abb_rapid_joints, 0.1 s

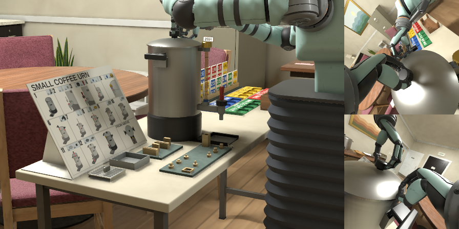R joints 44 44 -28 104 75 -49 35, 557 -86 339, 21 58 -79, 79 38 49, 0, tips 14 34 89, 16 41 91, 6 38 53. L joints 81 32 -47 77 111 -88 12, 546 -2 377, 0 1 -100, -35 94 1, 28, tips 13 -19 104, 20 -61 105, 5 -60 105. Torso joints 309. Base. Camera -330 1700 548, 45 -86 -24, -89 -46 0
T_ROB_R: MoveAbsJ [43.7,43.6,-27.9,103.5,75.2,-49.0,34.8], vmax, fine, tool0;
T_ROB_R: g_MoveTo 0.0;
T_ROB_R: Set_thumb [13.9,34.2,89.2];
T_ROB_R: Set_index [16.4,41.5,90.9];
T_ROB_R: Set_middle [5.7,38.1,52.9];
T_ROB_L: MoveAbsJ [80.6,32.5,-47.1,76.7,111.2,-88.5,11.8], vmax, fine, tool0;
T_ROB_L: g_MoveTo 28.3;
T_ROB_L: Set_thumb [12.5,-19.1,104.0];
T_ROB_L: Set_index [19.9,-60.6,105.3];
T_ROB_L: Set_middle [4.8,-59.5,105.3];
Set_torso [309.5];
Set_base [0.0,0.0,0.0];

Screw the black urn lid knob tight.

T_ROB_R: MoveAbsJ [43.6,43.3,-28.0,103.4,74.7,-48.9,34.7], vmax, fine, tool0;
T_ROB_R: Set_thumb [15.4,38.7,87.2];
T_ROB_R: Set_index [17.9,37.5,87.9];
T_ROB_R: Set_middle [5.7,38.1,50.9];
T_ROB_L: MoveAbsJ [83.6,25.7,-43.6,59.4,129.6,-103.6,-16.0], vmax, fine, tool0;
T_ROB_L: g_MoveTo 13.7;
T_ROB_L: Set_thumb [14.1,-33.8,100.3];
T_ROB_L: Set_index [18.9,-50.1,102.8];
T_ROB_L: Set_middle [4.9,-49.9,102.4];
Set_base [0.0,0.2,0.0];
